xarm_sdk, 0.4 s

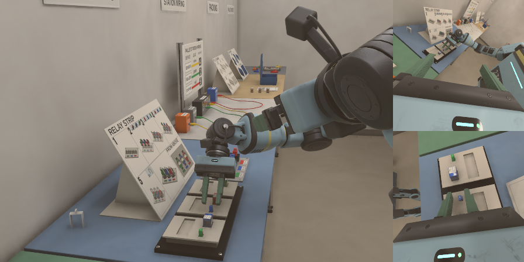R 517 -267 69, 18 66 -73, 97 -26 0, 28. L 417 179 425, 9 -94 -34, -94 -19 29, 110. Base. Camera 565 683 542, -1 -96 -28, -100 2 -3
right.set_servo_cartesian([516.9, -267.3, 69.3, 179.9, -43.4, 75.2])
right.set_gripper_position(216)
left.set_servo_cartesian([416.6, 179.5, 425.1, 139.0, -63.4, -40.4])
left.set_gripper_position(850)
base.move(0.0, 0.0, 0.0)

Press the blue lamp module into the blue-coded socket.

right.set_servo_cartesian([516.9, -267.0, 60.7, 179.8, -43.4, 75.3])
left.set_servo_cartesian([416.5, 179.5, 425.5, 139.0, -63.4, -40.4])
base.move(0.1, -0.1, 0.0)
